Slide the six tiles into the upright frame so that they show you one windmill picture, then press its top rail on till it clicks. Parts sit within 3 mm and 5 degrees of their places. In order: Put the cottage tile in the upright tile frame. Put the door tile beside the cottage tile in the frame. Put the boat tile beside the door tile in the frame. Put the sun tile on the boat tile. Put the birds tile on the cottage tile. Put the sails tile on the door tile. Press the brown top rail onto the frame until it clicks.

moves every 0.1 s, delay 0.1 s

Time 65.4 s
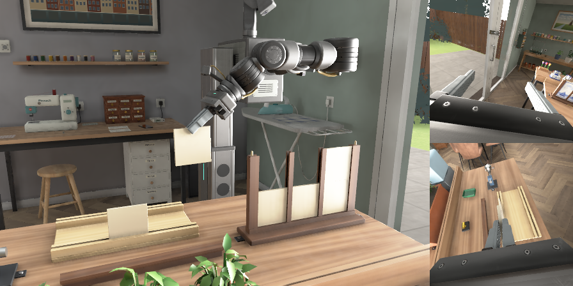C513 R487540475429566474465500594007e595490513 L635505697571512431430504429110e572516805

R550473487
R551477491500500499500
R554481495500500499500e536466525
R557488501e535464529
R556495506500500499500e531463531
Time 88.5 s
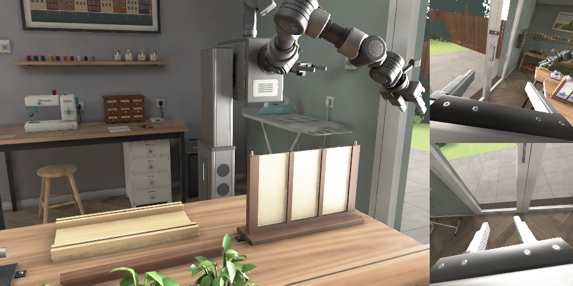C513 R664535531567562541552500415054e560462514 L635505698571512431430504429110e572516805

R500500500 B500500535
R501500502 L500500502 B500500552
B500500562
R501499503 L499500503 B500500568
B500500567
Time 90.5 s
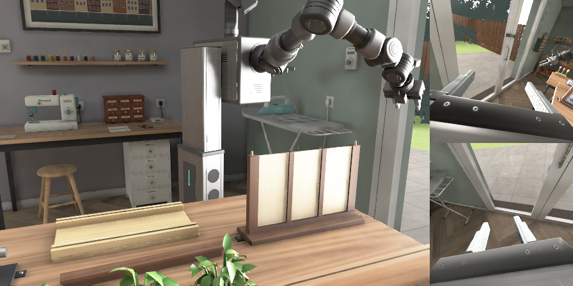C513 R670536553554562557573500431054e577462512 L599505707587512452451504413110e511516796

R498499499 B437501476
B434502475
B431502473
B429502473
B426502474
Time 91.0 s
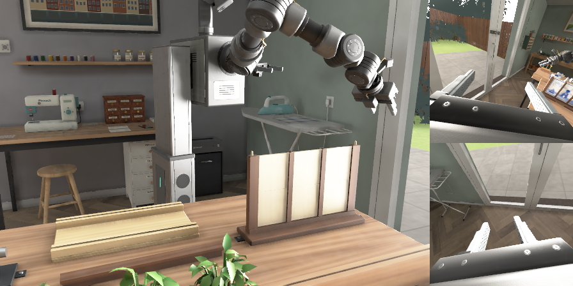C513 R632536520559562552566500425054e537462489 L576505680582512444443504418110e497516777

B425502472
B423502472
B423502471
B424502471
B425502471
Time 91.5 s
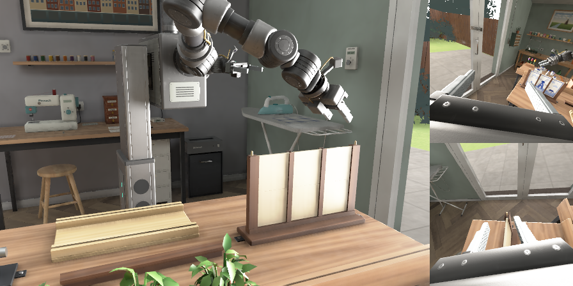C513 R584535487564562545558500418054e487462466 L545505651576512436435505424110e477516757

B424502472
B426502472
B429502474
B432502475
B435502476
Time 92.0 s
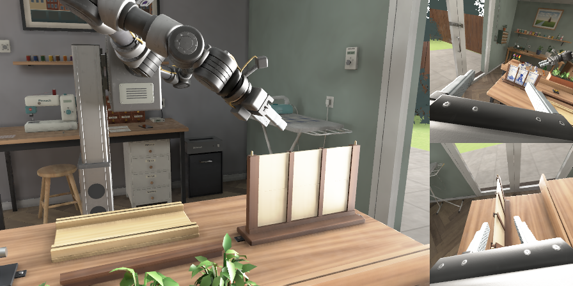C513 R535535460568562539549500413054e436462448 L512504627569512428428505431110e456516739

B439502477
B442501479
B447501481
B451501482
R502500501 L501500501 B457501483
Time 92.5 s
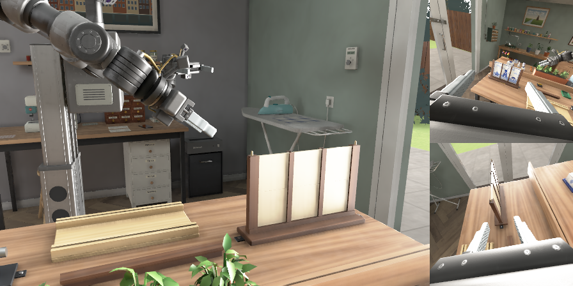C513 R494535442571562533542500409054e393462438 L485505611563512423422505437110e437516726

B462501487
R503501501500500500500 B467501488
B474501491
B480500494
B486500496
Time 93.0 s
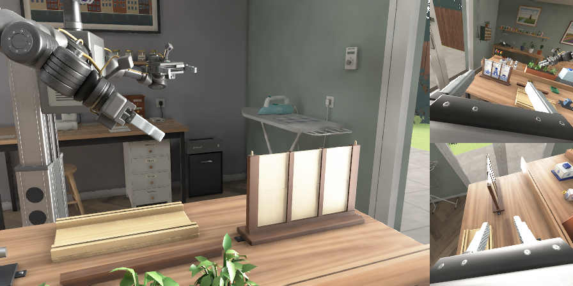C513 R470535433573562530538500407054e367462434 L469504602559512420419505441110e426516719

B493500496
hold
hold
hold
hold
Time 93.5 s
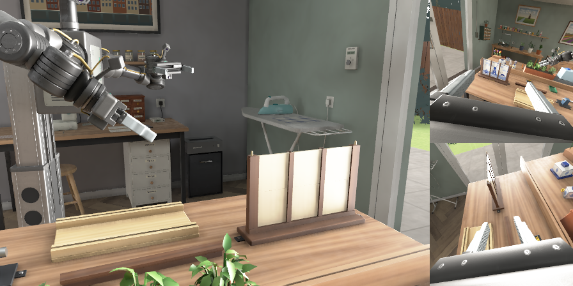C513 R468536433573562529537500407054e362462433 L468505601559512420419504441110e423516718

hold
hold
hold
hold
hold
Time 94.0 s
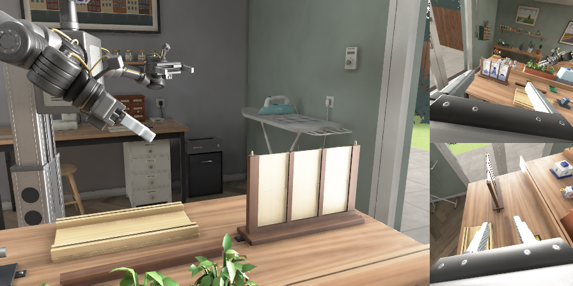C513 R467536432573562529537500407054e362462433 L467505601559512420419504442110e423516718

hold
R499513500
R499527500
R500539499
R500545498
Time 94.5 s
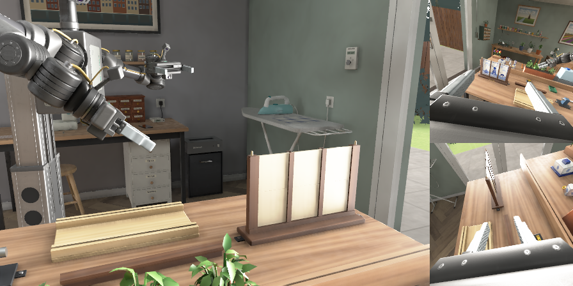C513 R467542432573562529537500407054e363464432 L467505601559512420419504442110e423516718

R499547499
R498547499
R498547499
R498547499
R498547500
